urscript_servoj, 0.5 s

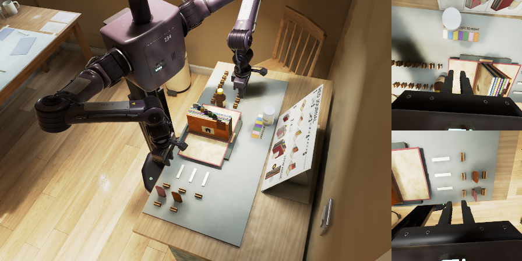R joints 128 60 -131 127 -73 10 -50, 379 -255 202, 0 1 -100, 38 -92 -1, 20. L joints 124 49 -128 128 -68 11 6, 379 199 198, 0 0 -100, 38 -93 0, 14. Torso joints 822. Base. Camera 961 -565 1185, -48 39 -79, 72 69 -10
servoj([2.2326, 1.0453, -2.2868, 2.2230, -1.2757, 0.1799, -0.8750]) # right
rq_move(209) # right
servoj([2.1703, 0.8547, -2.2254, 2.2385, -1.1918, 0.1837, 0.1069]) # left
rq_move(223) # left
set_torso([0.822])
set_base([0.000, 0.000, 0.0000])

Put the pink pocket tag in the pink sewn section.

servoj([1.9911, 1.2497, -2.2715, 2.0559, -1.2443, -0.0219, -1.2059]) # right
servoj([2.1730, 0.8562, -2.2248, 2.2397, -1.1939, 0.1858, 0.1065]) # left
